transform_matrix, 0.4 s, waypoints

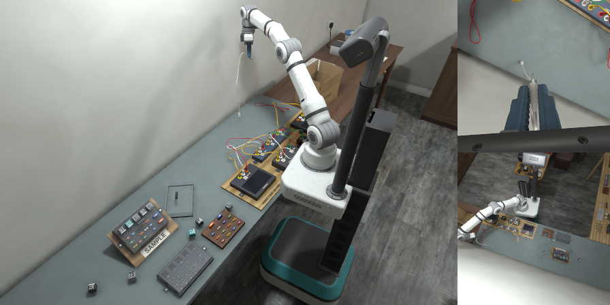R 617 -345 464, -7 7 -100, -44 89 9, 9. Base. Camera -178 1125 1279, 40 -61 -68, -85 -52 -4
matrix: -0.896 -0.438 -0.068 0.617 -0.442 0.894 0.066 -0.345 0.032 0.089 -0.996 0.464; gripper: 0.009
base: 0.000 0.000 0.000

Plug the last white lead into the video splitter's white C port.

matrix: -0.896 -0.439 -0.061 0.618 -0.443 0.894 0.076 -0.341 0.021 0.095 -0.995 0.464; gripper: 0.000
